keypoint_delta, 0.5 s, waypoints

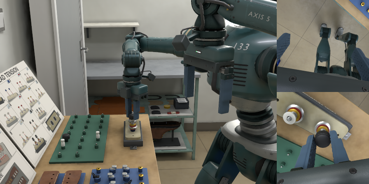R -25 419 1068, 0 100 0, 73 0 -68, 26. L 145 218 646, 0 100 0, -44 0 90, 110. Base. Camera 518, 0 30 96, 100 1 0

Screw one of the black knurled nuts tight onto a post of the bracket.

R500500501548500502452500494 L500500500 B500500500
